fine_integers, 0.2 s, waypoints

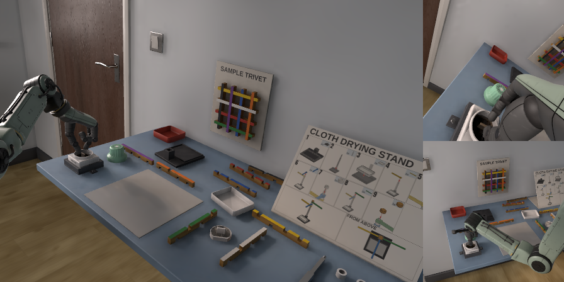R 525 274 880, -1 0 -100, 98 -19 -1, 2, tips 20 40 148, 22 69 149, 8 52 89, -13 49 80. Base. Camera -65 -728 1421, 74 54 -40, 62 -78 9
52491,27378,87951,-24217,-19922,30,200,1973,3965,14805,2160,6946,14922,771,5205,8945,-1335,4864,7966,0,0,0

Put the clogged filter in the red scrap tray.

52594,27581,85997,-24222,-19874,23,368,2007,3985,14920,2160,7246,15022,771,5305,8945,-1335,4872,8001,0,0,0
